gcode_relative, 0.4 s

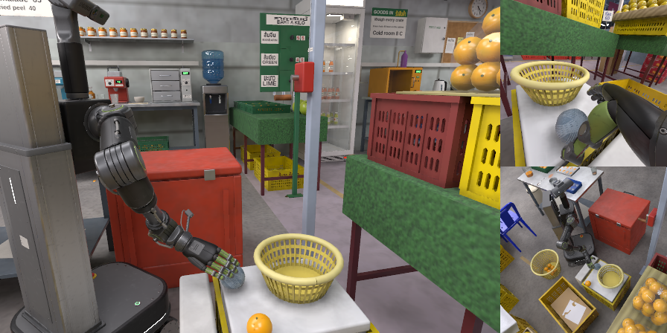R 186 -432 434, 56 -24 -79, -20 -97 16, 83, tips 16 -12 108, 25 111 104, 6 113 108, -11 112 104, -31 106 85. Camera -470 -947 969, 82 51 -26, 53 -85 -1

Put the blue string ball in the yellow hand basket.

G91 G1 X23.5 Y-14.2 Z-44.4 A0.0 B-0.1 C-0.8 S83.5
M100 (thumb) 0.0 -0.4 -0.3
M100 (index) 0.0 -2.1 1.6
M100 (middle) 0.0 -2.3 1.5
